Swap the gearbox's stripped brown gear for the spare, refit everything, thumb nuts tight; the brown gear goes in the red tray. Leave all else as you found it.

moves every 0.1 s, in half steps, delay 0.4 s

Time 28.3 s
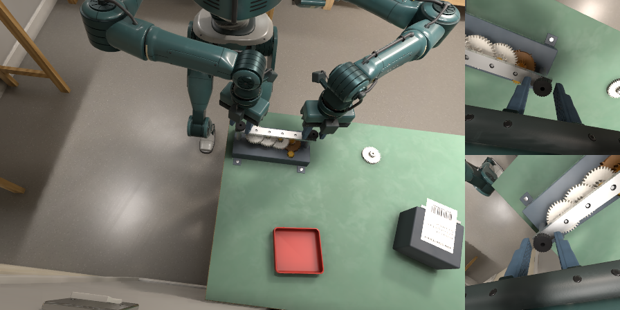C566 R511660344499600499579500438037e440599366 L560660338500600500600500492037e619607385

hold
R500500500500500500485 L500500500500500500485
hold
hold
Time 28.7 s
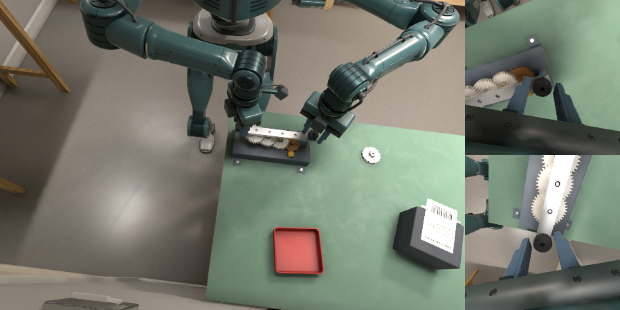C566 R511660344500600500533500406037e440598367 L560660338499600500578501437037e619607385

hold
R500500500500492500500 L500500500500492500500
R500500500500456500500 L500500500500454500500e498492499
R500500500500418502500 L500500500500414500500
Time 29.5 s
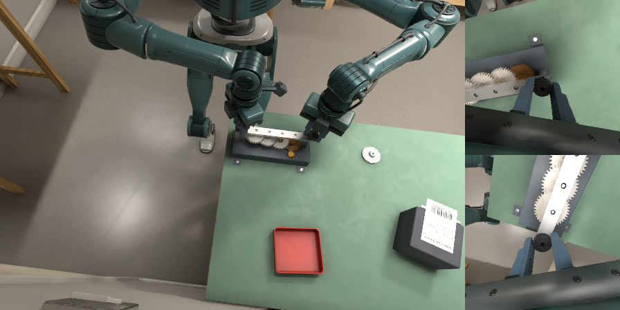C566 R511660344500600500552500415027e440598367 L560660338499600500589501455027e619607385

R500500500500394502500 L500500500500388500500
R500500500500394502500 L500500500500390502500
R500500500500394500500 L500500500500390502500e498494499
R500500500500394500500 L500500500500388502500
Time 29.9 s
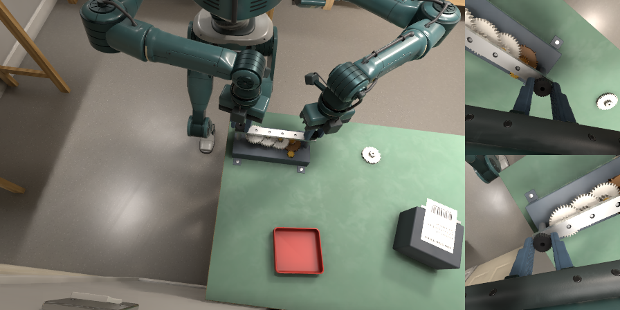C566 R511660344500600499597500475027e439600366 L560660338500600500594500534027e619606385

R500500500500396502500 L500500500498388500500
R500500500500394502500 L500500500500388500500e500498500
R500500500500394500500 L500500500500390502500
R500500500500394500500 L500500500499390502500
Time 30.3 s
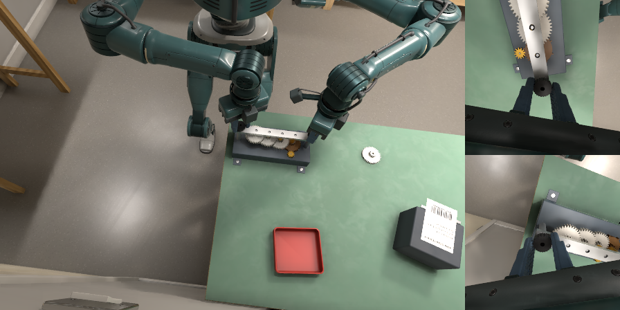C566 R511660344501600499587500550027e439602366 L560660338500600500540500592027e619606385

R500500500500394500500 L500500498498390500500e498494499
R500500500500394500500 L500500498500388500500
R500500500500394502500 L500500498500388500500
R500500500500394502500 L500500498498388500500e500498500
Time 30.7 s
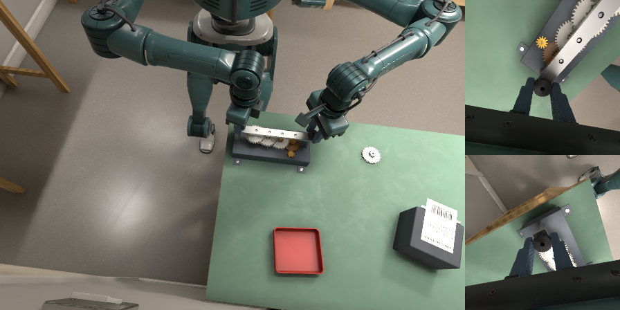C566 R511660344501600500527500596027e439604366 L560660339500600500461500592027e619605384

R500500500500394500500 L500500498499388502500
R500500500500394500500 L500500498499390502500e500492502
R500500500500394502500 L500500498500390502500
R500500500500394502500 L500500498500390502500
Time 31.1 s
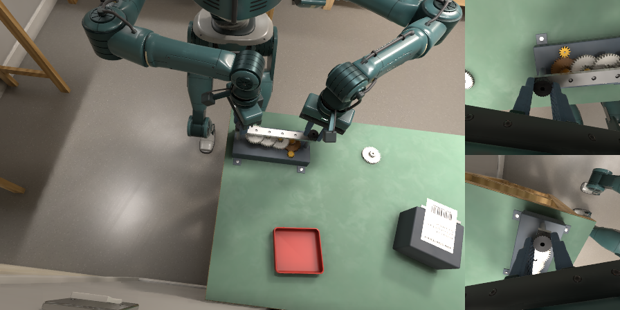C566 R511660344500600500452500587027e439605366 L560660339501600501406501535027e619605384

R500500500500394502500 L500500498498388500500
R500500500502394501500 L500500498498388500500e503494503
R500500500500394502500 L500500500499388502500
R500500500500394502500 L500500500499390502500
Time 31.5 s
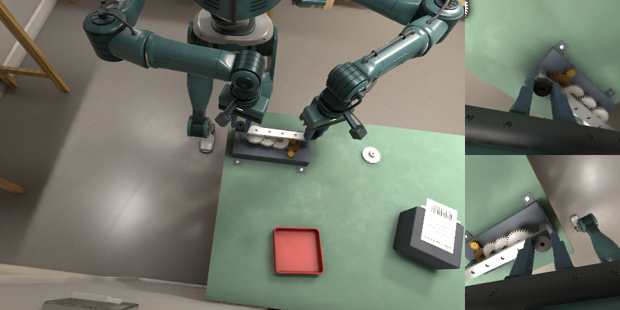C566 R511660344500600500404500529027e439606366 L560660339500600501410501456027e619604384

R500500500500394502500 L500500500500390502500
R498500500500402500510 L500498500500396500510e500496500
R500498500500438500500 L500498500500434500500
R500498500 L500496500498476500500
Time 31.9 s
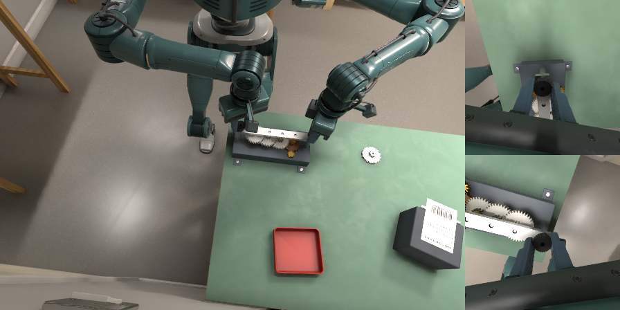C566 R511660344500600500412500453027e439607366 L560660339500600501471501404027e619603384

R500498500500496502500
L500500500500500500500
hold
L500500500
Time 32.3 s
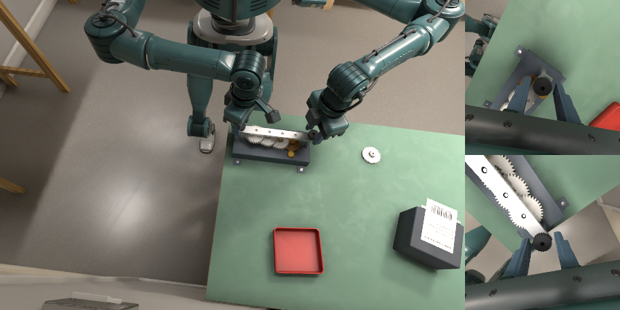C566 R511659344500600501451500413037e439607366 L560660339500600501529501404037e619603385

hold
hold
R500500500498544500500 L500500500500544500500
R500500500498586500500 L500500500500590500500e500502500
R500500500498604500500 L500500500500610500500
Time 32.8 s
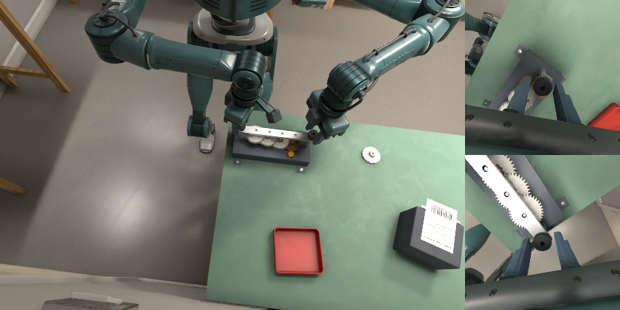C566 R511659344499600501451500413037e439607366 L560660339500600500530500405037e619603385

R500500500498606500500 L500500500500612500500
R500500500498606500500 L500502500500610500500e500500500
R500500500498606499500 L500500500500610500500
R500500500500606498500 L500500500500612498500
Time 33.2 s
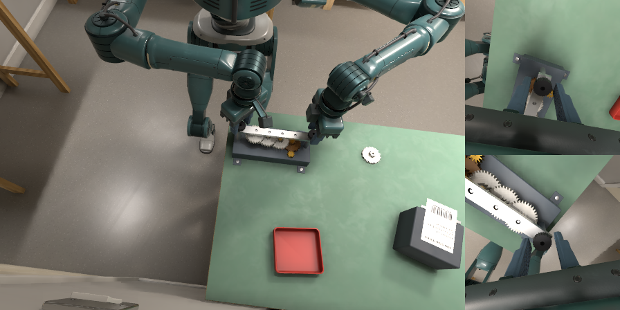C566 R511659344499600500421499439037e439607366 L560660339500600500488500401037e619603385

R500500500500606500500 L500500500500612498500
R500502500500606500500e502490500 L500500500500612500500e500498502
R500500500498606500500 L500500500500610500500
R498500500498606500500 L500500500500610500500
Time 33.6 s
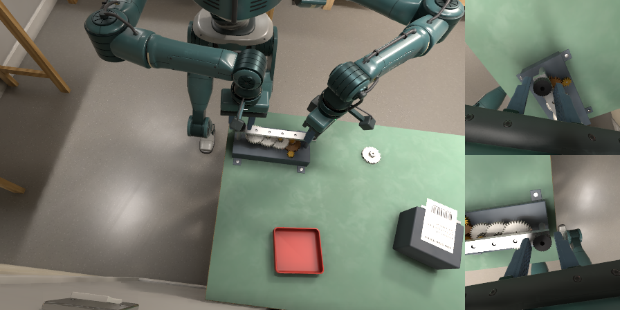C566 R511659344499600500401499512037e440606366 L560660339500600501420500440037e619604385

R500500500498606500500 L500500500500612500500
R500500500500606500500 L501500498500610500500e500500500
R502500500500606498500 L500500500500610498500
R500500500498606499500 L500500500498612499500
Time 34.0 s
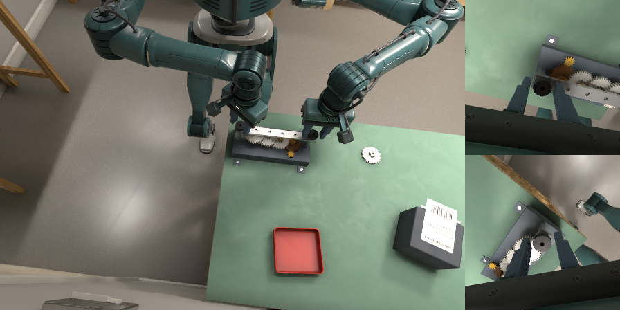C566 R511659344499600500438499578037e440605366 L560660339500600500401500517037e619604385

R500500500498606500500 L500502500500612500500
R500500500500606500500 L502502500500610500500e500500500
R500502500500606500500 L500500500500610500500
R500500500500606500500 L498500500500610498500
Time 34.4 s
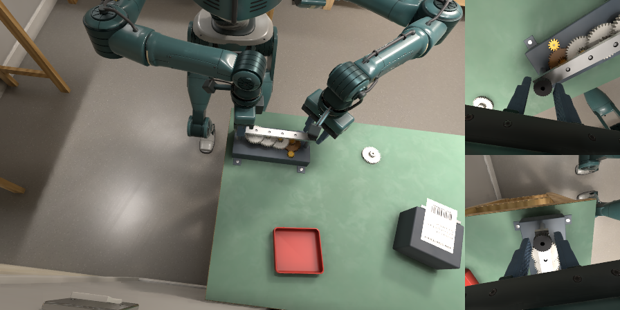C566 R511659344500600501510499599037e440604366 L560660339500600500445500583037e619605384

R500500502500606500500 L500500500500612498500
R500500500498606500500 L500500500500612500500e500500500
R500500500498606500500 L500500500500610500500
R500500500500606500500 L500500500498610500500
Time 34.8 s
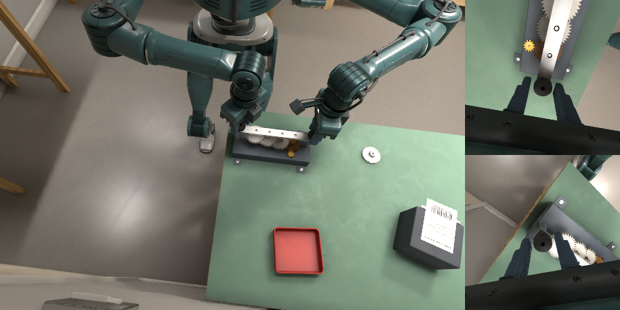C566 R511660344500600501577500563037e439603366 L560660338500600500523500597037e619605385

R500500500500606500500 L500500500500612500500e500502500
R500500500500606500500 L500500500500612498500
R500500500498606499500 L500500500500610498500
R500500500498606499500e500484502 L500500500500610500500e500498502
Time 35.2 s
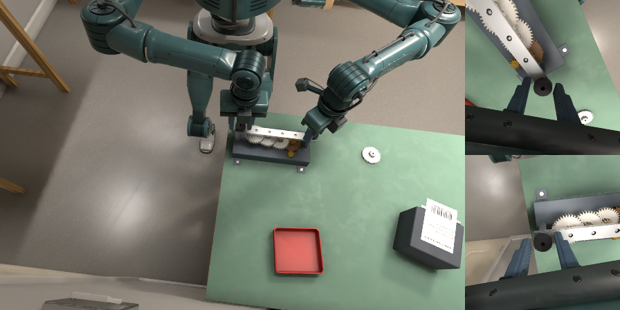C566 R511659344500600500600500491037e439601366 L560660338500600500586500551037e619606384

R500500500500598500500 L500500500500602500500
R502500500502562500500 L500500500500566500500
hold
R500500500500504500500 L500500500500504500500
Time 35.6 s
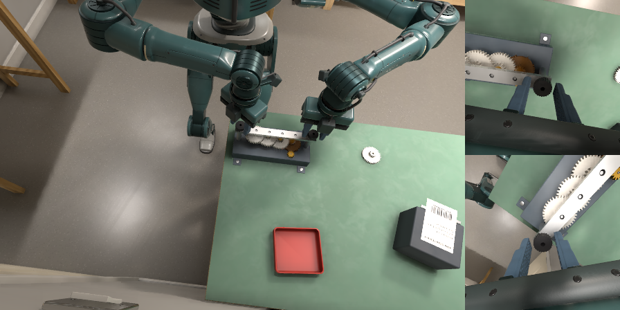C566 R511660344501600500564499423037e439600366 L560660339500600500596500472037e619607384

R498500500500500500486 L500500500498500500486
hold
R500500500
hold
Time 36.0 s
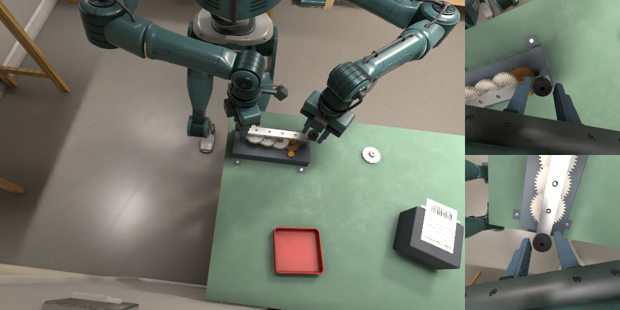C566 R511660344501600500532500405037e439598367 L560660338500600500578500437037e619607384

R500500500500492500500 L500500500500494500500
R500500500500456500500 L500500500500462500500
R500500500500418500500 L500500500500428500500
R500500502500400500500 L500500500500412502500e498494499
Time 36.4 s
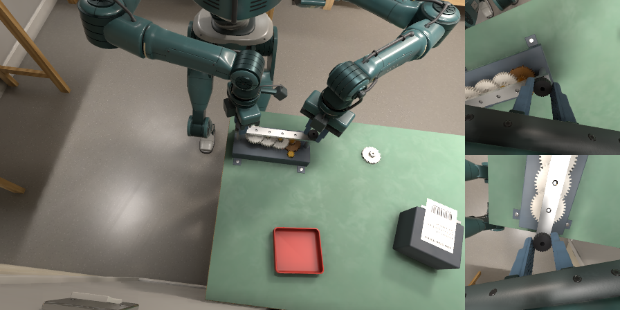C566 R511659344501600500532500405027e439598367 L560660339500600499578500437027e619607385

R500500502500394500500 L500500500500408502500
R500500502500394500500 L500500500500408502500
R500500502500394502500 L500500500500408502500
R500500502500394502500 L500500500500408502500
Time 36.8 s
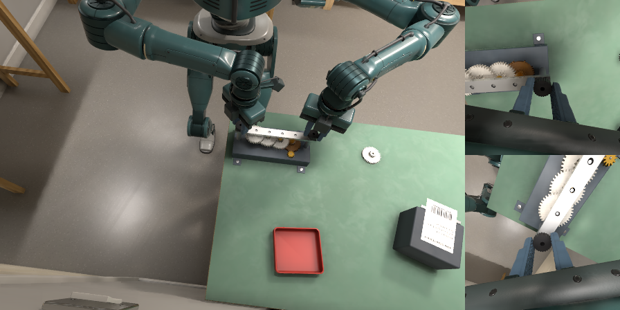C566 R511659344501600500566500425027e439599367 L560660339500600499594500467027e619607385

R500500502500394500500 L500500500500408500500e498494499
R500500502500394500500 L500500500500408500500
R499500502500394502500 L500500500500408502500
R499500502500394502500 L500500500500408502500
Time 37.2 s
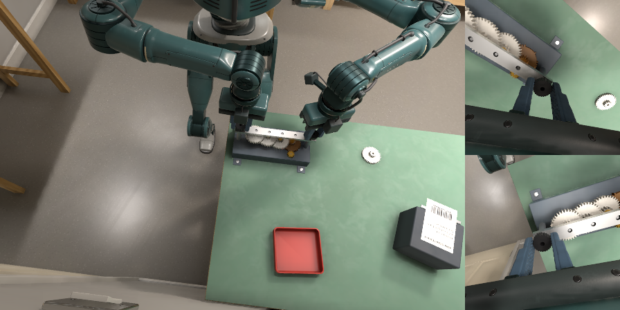C566 R511659344500600500600500493027e439601366 L560660339500600500594500533027e619607385

R499500502500394502500 L500500500500408500500e500496500
R499500502500394502500 L500500500500408500500
R498500500500394502500 L500500500500408500500
R498500500500394502500 L500500500500408500500e498494499
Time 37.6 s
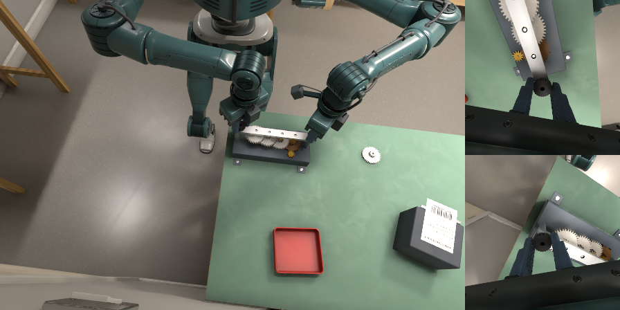C566 R511659344500600500576500565027e439603366 L560660339500600500553500585027e619606384

R498500500500394502500 L500500500500408500500
R498500500500394502500 L500500500500408500500
R498500500500394502500 L500500500500408500500
R498500500500394502500 L500498500498408500500
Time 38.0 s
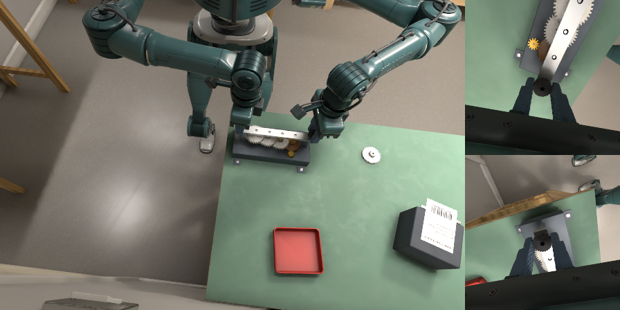C566 R511659344500600500509500600027e439604366 L560660339500600500488500599027e619606384

R498500500502394501500 L500498500498408500500e503494503
R498500500502396501500 L500500500500408502500
R500500500500394500500 L500500500500408502500
R500500500500394500500 L500500500500408502500e498496499
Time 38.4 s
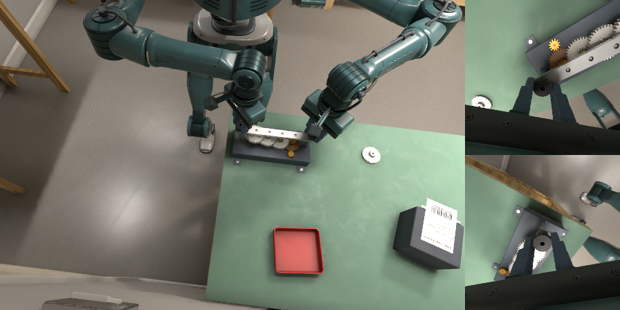C566 R511659344500600499436500577027e439605366 L560660339501600500428500570027e619605384

R500500500500394500500 L500500500500408500500
R500500500500394500500 L500500498500410500500
R500500500500394500500 L500500500500408500500
R500500500500394502500 L500498500500408502500e500492502
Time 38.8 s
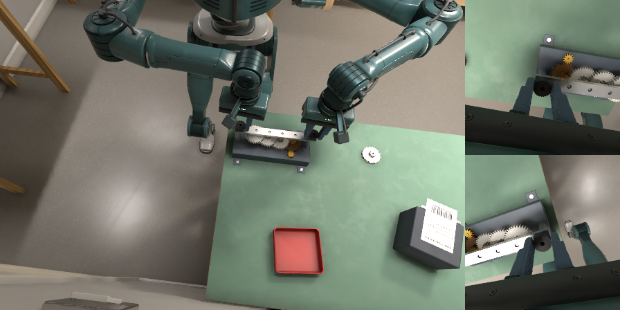C566 R511659344500600499401500510027e439606366 L560660339500600500400500510027e619605385

R500498500500402502500 L500498500500414502500
R500494500500438500500 L500494500500446500500
R502490500500476500500 L500490500500480500500
R500492500
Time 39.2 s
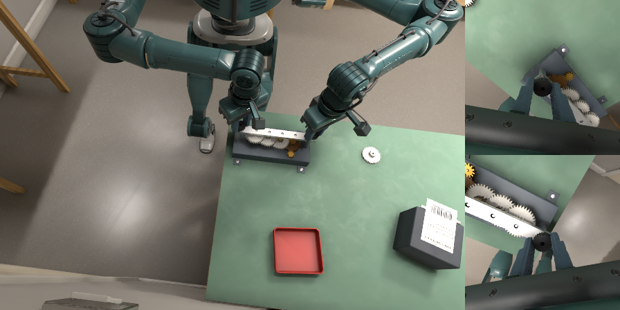C566 R511659344500600500422500438027e439607366 L560660339500600500416500445027e619604384

R500496500 L500496500
hold
hold
R503494487500506500500 L507494504500506500500
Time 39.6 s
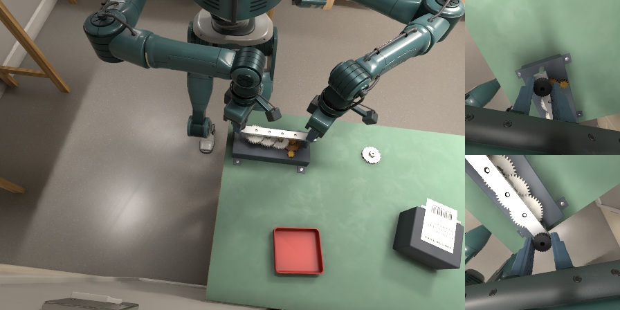C566 R511658344500600500451500413027e439607366 L560658338500600500438500421027e619603385

R504494472500512500500 L518488508500512500500
R508508449500522500500 L537498516500522500500
R509530428500532500500 L550516521500530498500
R513550419498536500500 L558534525500536498500
R511562419498538499500 L557544523500538500500
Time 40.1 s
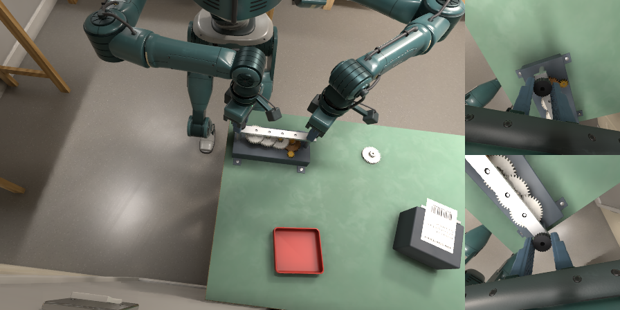C566 R511657343500600500449500414027e439606366 L560658339500600501437500422027e619603385

R510574430498538499500 L550554521500540500500
R508578440498536500500 L544562518502540500500
R507570461498530500500 L534566514500538500500
R504554481498522500500 L525566510500536500500
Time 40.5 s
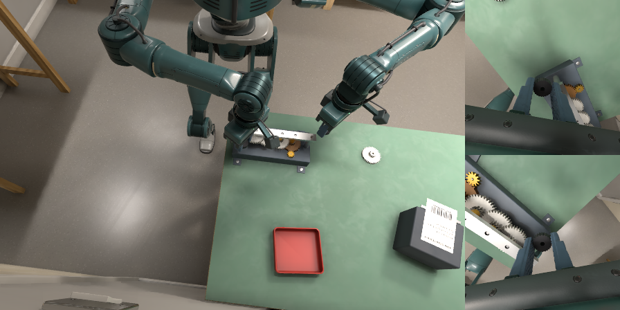C566 R513662330500600500433500426027e447609365 L570660343500600500423500437027e626605393

R501536494498512500500 L514556507500530498500e506510507
R500522498 L505542503500520498500e500504500
L500526500500510500500
R500504500500500500510 L500518500500504500500
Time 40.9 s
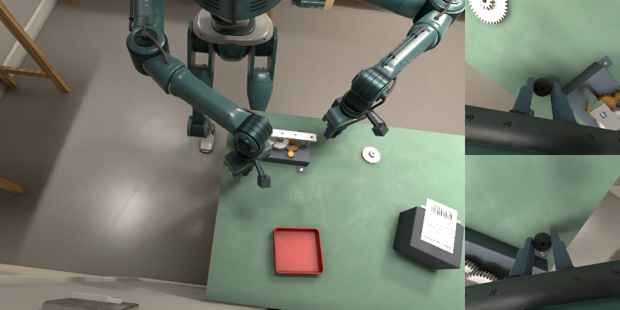C566 R515678317500600500416500446027e458617366 L579673347500600501408500462027e631610400

hold
hold
L500500500
L500500500500500500510
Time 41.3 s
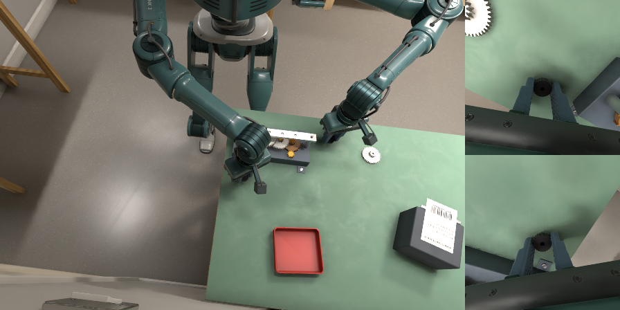C566 R515683317500600499413499450027e459619366 L581682348500600501403500477027e631612401

hold
hold
hold
hold
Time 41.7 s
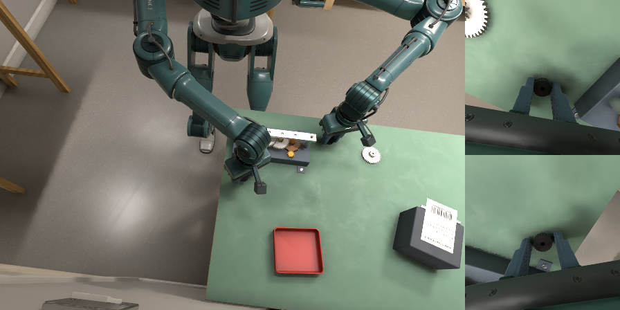C566 R515683317500600499413499450037e459620366 L581684348500600500403500477027e631612401

hold
R500480500 L500486500
R496462501 L500466500500502500500
R483456506 L494442499500516500500
R466460514 L487426499500530500500
R444452524500502498500 L472420496500536500500
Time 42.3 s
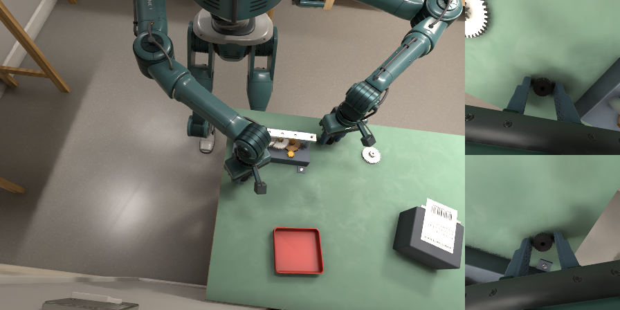C566 R515683317500600499413499450037e459619366 L581684348500600500403500477037e631612401

R426444532502504500500 L457424494500538500500
R416438535502504500500 L440436492500540500500e474474459
R412440536 L430448490500540500500e465472451
R410442538502502500500 L421464490502540500500e458476444
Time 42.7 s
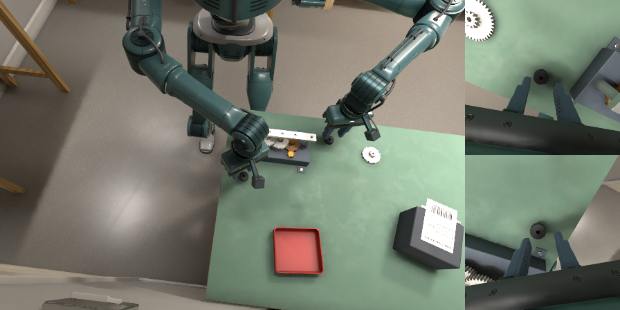C566 R512675318499600499413499450037e453615365 L580673347500600500401500488037e632610401

R410446538 L415476488500540500500
R408450539502502500500 L413488488500540500500
R408452539500504502500 L413498488500538500500
R408460539e419478546 L413510488500538500500
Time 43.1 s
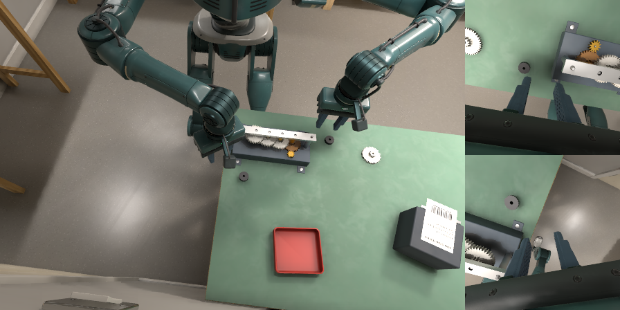C566 R495663325500600499412500452037e432609367 L569658346500600500402500517037e627604394

R412468536502502500500 L417518487500536500500
R430480527502502500500 L436520491500530500500
R453490520 L455518494498528500500
R478496511 L479510497499548502500
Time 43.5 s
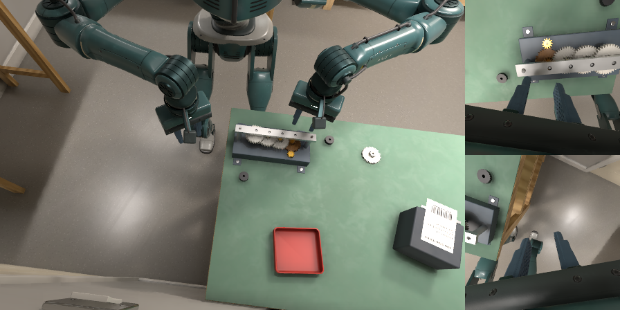C566 R476652333500600499411500454037e413604375 L550655344500600500411500545037e615602381

R493500504 L494504499500572500500e495500497
L501500498500586500500
L500500500500588500500
L500500500500588500500
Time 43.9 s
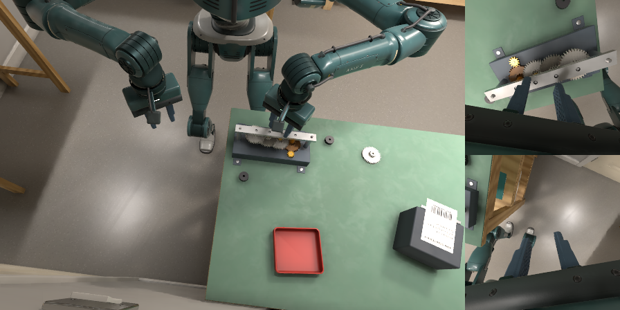C566 R461647340500600499411500455037e400602383 L536659342501600500424501565037e604603373

R500500500 L500500500500584500500e500498500
L500500500500554500500
hold
hold
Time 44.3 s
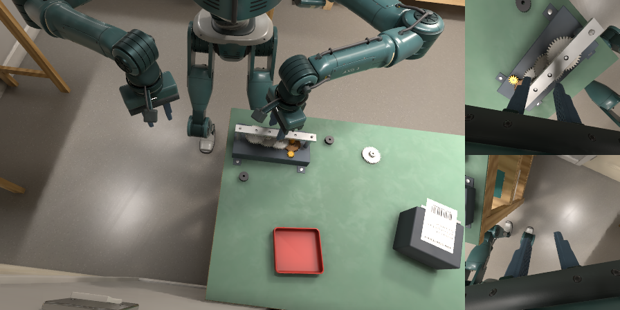C566 R460647340500600499411500455037e399602384 L535660341500600500472500596037e604604372

hold
L502512500
L501524498500500500479
L502522500
